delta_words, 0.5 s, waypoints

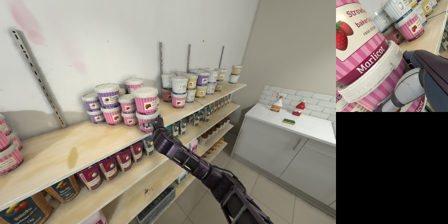R -99 312 491, -80 17 57, 58 0 81, 81, tips 12 -7 104, 18 98 98, 3 97 102, -11 96 99, -23 90 84. Base. Head -11 28. Camera 1687, 0 47 88, 100 0 0

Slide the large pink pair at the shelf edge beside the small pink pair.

R left 42 up 1 near 35 ccw 2 close 4t500531502i499486505m500485503r501490503l500500500 B500500500 E501500
